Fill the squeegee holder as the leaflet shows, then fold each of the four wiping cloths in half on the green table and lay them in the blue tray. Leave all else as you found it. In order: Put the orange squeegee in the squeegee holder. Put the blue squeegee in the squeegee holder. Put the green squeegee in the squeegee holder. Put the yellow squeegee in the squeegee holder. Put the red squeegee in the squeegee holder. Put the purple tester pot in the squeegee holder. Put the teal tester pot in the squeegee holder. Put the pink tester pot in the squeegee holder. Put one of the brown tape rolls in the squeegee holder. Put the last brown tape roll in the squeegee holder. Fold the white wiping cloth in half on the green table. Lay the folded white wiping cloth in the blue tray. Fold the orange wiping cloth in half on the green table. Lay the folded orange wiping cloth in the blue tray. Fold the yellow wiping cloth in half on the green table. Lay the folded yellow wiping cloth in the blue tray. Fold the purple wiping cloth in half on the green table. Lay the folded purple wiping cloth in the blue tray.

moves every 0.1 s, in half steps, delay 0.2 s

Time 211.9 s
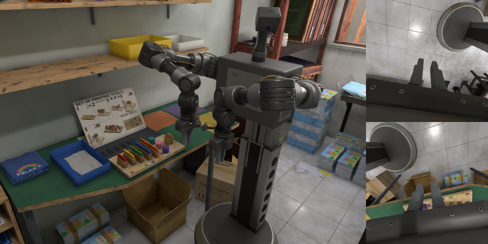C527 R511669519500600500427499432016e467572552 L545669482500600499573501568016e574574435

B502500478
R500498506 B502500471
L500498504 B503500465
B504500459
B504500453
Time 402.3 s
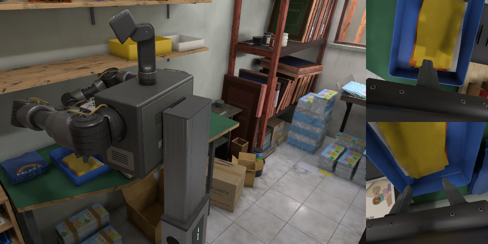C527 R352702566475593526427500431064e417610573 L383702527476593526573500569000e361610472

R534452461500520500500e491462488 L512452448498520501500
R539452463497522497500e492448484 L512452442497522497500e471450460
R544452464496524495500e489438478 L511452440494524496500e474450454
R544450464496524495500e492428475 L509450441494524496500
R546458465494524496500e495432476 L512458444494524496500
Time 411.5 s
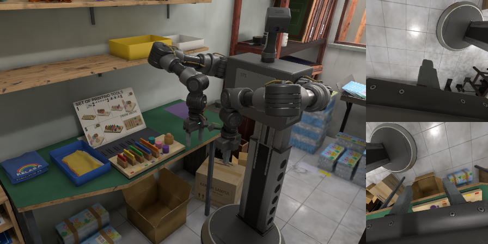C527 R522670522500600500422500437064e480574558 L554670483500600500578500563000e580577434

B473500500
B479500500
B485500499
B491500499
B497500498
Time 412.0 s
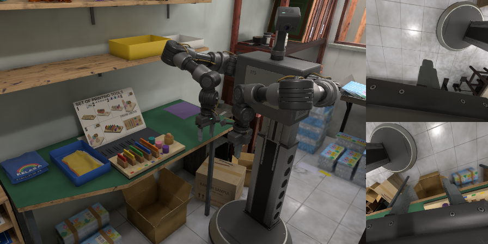C527 R535670533500600500422500437064e493574568 L567670494500600500578500563000e593577445

B501500494
B502500488
B502500481
B502500475
R500498504500502500500 B502500469
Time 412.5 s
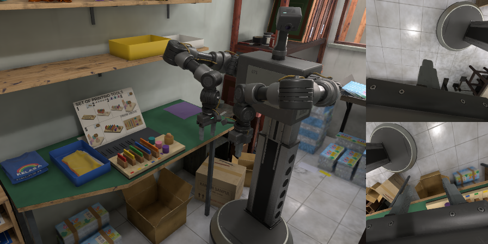C527 R536670535500600500421500438064e495574572 L567670496501600500579499561000e592577446

B502500463
L498500501 B503500458
B504500452
B504500447
B505500441
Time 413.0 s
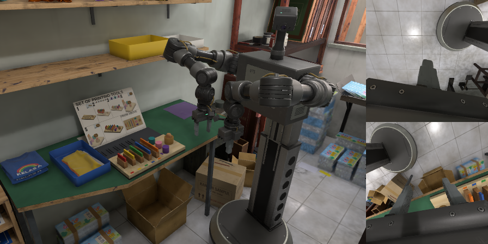C527 R530670547500600500414500449064e494574588 L557670503501600500586499551000e576577451

R501500504 B505500437
B505500433
B505500430
L501500502 B506500425
B506500422
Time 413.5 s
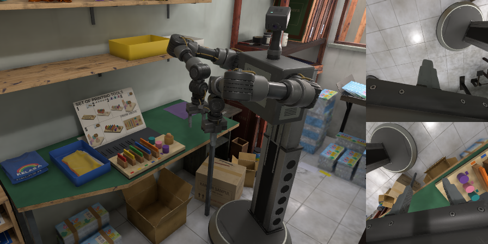C527 R524670568500600500405500469064e498574616 L540670520501600500595499531000e547577465

B506500420
B506500417
B507500415
B507500414
B507500413
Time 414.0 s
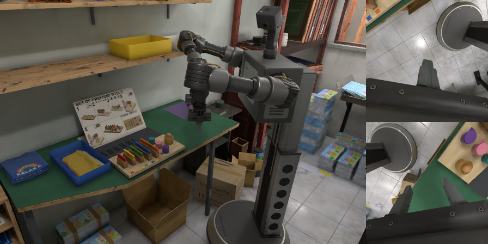C527 R524670597500600500400500498064e512574650 L525670546501600500600499502000e516577492

B507500414
B507500414
B506500415
B506499416
B507499416
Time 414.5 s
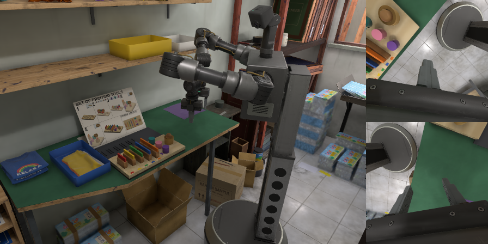C527 R533670628500600500405500530064e539574682 L518670579501600500596499470000e492577530

B507500419
B506500423
B506500425
B506500429
B505500433
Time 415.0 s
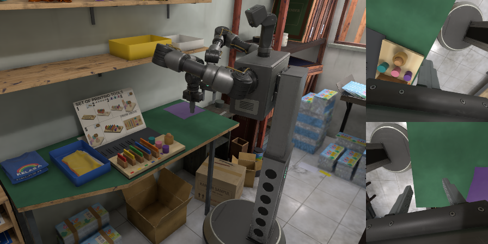C527 R550670652500600500418500557064e572574702 L521670611501600499582499443000e482577572

B505500438
B505500442
B504500448
B504500453
R499500498 B503500459
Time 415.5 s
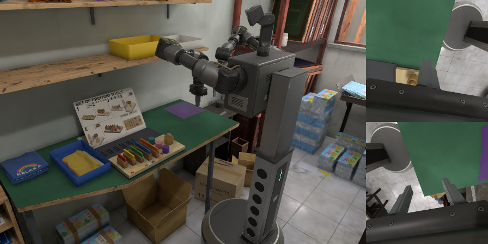C527 R568670668500600500434500575064e602574711 L531670635500600499566499425000e483577606

B503500464
L499500498 B502500471
B502500477
B502500484
R497498499 L497498497 B501500490
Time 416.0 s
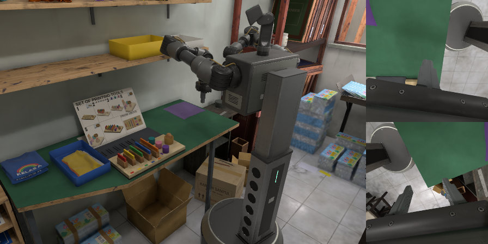C527 R582670675500600500446500584064e621574712 L539670648500600499554499416000e487577627

Re496492495
hold
hold
hold
hold
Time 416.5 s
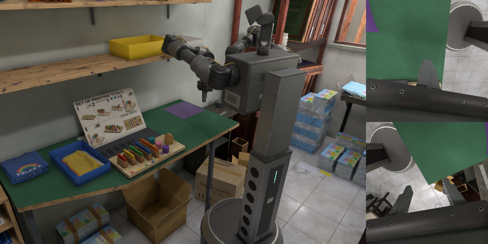C527 R584670676500600500449500586064e625573712 L541670650500600499551499414000e489577631

hold
R498504505500500500497 L498504505
R495506510503498501500 L495506509503498501500
R490512519503496503500 L493512516503496503500
R487516527503496503497 L492516523503496503500
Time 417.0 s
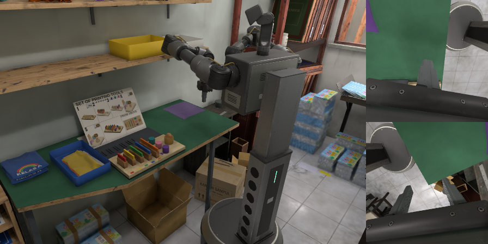C527 R584670676500600500449500586063e625573712 L541670650500600499551499414000e488577631

R485520534503494503500 L489520528503494503500
R482524541506492504497 L487524533506494504500
R478528547507492506500 L483528539507492506500
R475532553507492506497 L481534544507490506500
R471536558507490506500 L477538552509490505500
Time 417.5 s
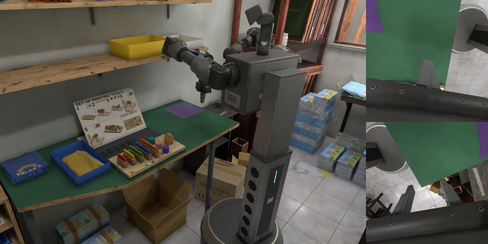C527 R581674683498600503445496584055e626577713 L538674656498600503555503416000e489580632

R470540566509488507497e500526504 L477540556509490507500
R467542569509488507500 L476542559509488507500
R467542569509488507497 L476540559511488506500
R466540567509488507500 L475542557511488506500
R466540567510488509497 L477540556511490506500
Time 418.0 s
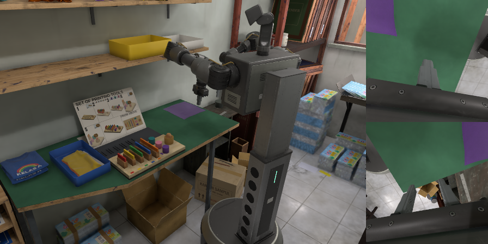C527 R574683698492599509438488578049e626584715 L533683669492599508561511422000e492587636

R465542563510492509500 L474544555509492507500
R462546562509494507497 L471544557509494507500
R458546557507496506500 L469546553507496508500
R453546555507498506497 L465546552507498506500
R453546551507500508500e470536490 L466546550507500506500
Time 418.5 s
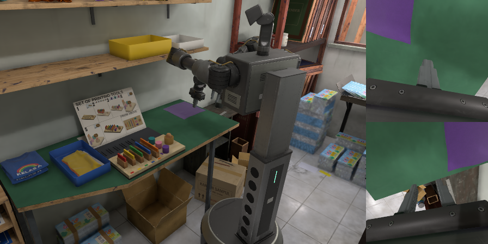C527 R566694715486598515433479571040e626593716 L527694683486598515567521428000e496596639

R455544550507500508497 L467546547507500506500e516532509
R458540546505500507500 L471542546507500506500e521528511
R459538544504500505497 L472538543506500504500
R462536541504500505500 L473536541506500504500
R464534535504500505497e478546483 L475536535506500504500
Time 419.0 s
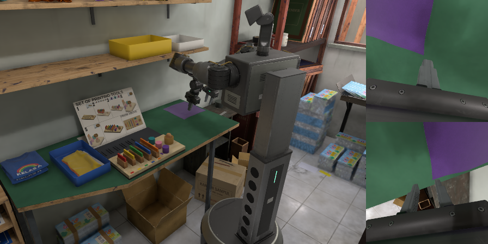C527 R555706728481596520434472569034e618603713 L519706695480596519566528430000e501605642

R469532531504502505500e485550484 L478532532
R476532527504502505497 L480532527503500503500
R480534521 L485532523503502503500
R484532515503500503497 L489532515503502503500e507540495
R489530511 L489528511
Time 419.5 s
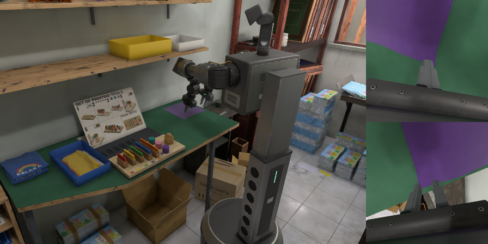C527 R547714737478595523435468569025e613614709 L513714704478595523566532431000e506612644

R490526508503500501497 L491528506503500501500
R493524505 L498524505
R499520503501500502497 L501520502
R500516500 L501514502
R500510500501500502497 L500512500
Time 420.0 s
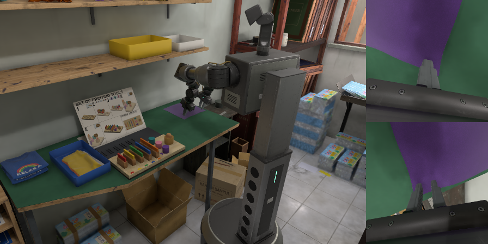C527 R544722740477594524435466568019e608621704 L510722707477594525564534432000e508620644

hold
R500502500500500500497
hold
R502500499500500500497
hold
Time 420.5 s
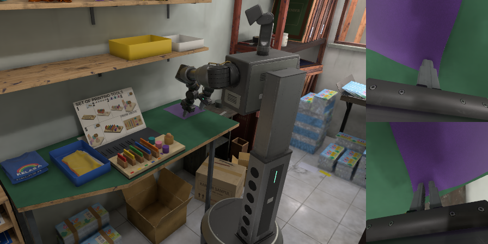C527 R544724740476594525436466568010e608623704 L510724707477594525564534432000e509622644

R500500500500500500497
L500500500
R499502498 L500502500
R500502500
R500504500 L500504500
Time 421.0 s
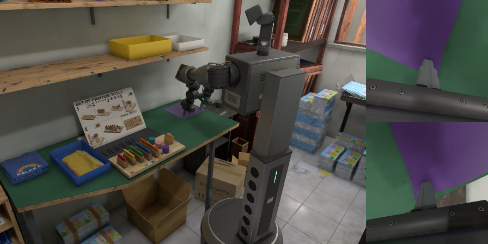C527 R544724740476594524435466568000e608624704 L510724707476594525564534432000e509622644

R499504503
R498504501 L498504501
hold
R500504500
hold
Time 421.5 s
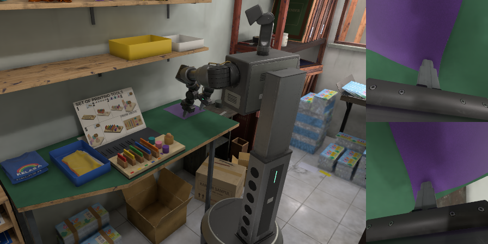C527 R544725740476594524435466568000e608625703 L510725707476594525564534432000e509623644

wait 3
L498504501
hold
hold
R500506500 L500502500
R503506497499500498500 L503504497499498498500
R508506493499500496500 L507504491
R514506486 L512506487497500497500
R520508479496500495500 L518508480495500498500
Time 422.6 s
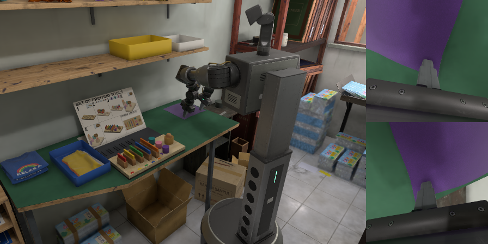C527 R544725740476594525435466568000e608625703 L510725707477594525565534432000e509623644

R523510476496500495500 L525508475494500496500
R527512470493500494500 L529510469494500496500
R532514466493500494500 L533512468493502494500
R537516462493500492500 L535514463493502492500
R541518456492500490500 L542516458490500491500
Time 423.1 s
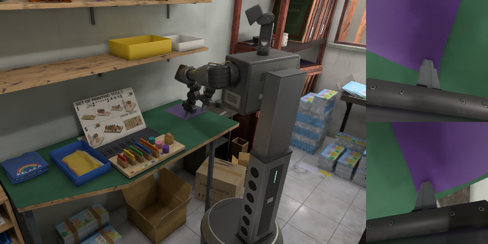C527 R548725736479595523435469569000e610623705 L514725703478595523566531432000e508622643

R546520452490500491500 L544518453490500491500
R548520451489500489500 L546518452490502491500
R546522452489498489500 L546518452488502492500
R543522455489498489500 L543518455488502492500
R540522459490500491500 L538518459490500491500
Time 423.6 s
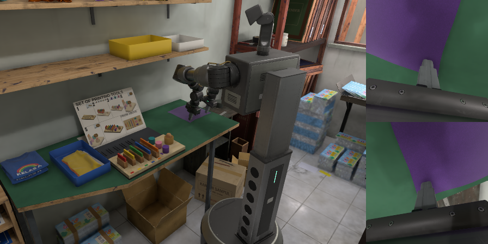C527 R556725727483597519434474571000e616621709 L522725694483597519567526430000e505622642

R537520464490500491500 L533518463491500493500
R531518469 L529516469
R526518473 L524514473493502494500
R520516479493498494500 L519512477493502494500
hold
